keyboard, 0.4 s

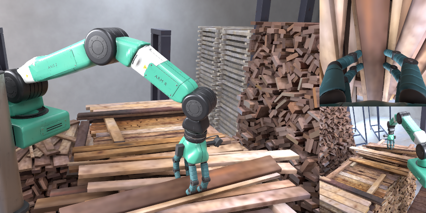R 91 455 705, -5 99 13, 41 14 -90, 49, tips 18 -31 146, 18 34 147, -18 34 147, -18 -31 146. Camera 542, 0 31 95, 100 -2 0

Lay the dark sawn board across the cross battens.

> r21 x15 thumb 0 3 -1 index 0 -5 -3 middle 0 -5 -3 ring 0 5 -3
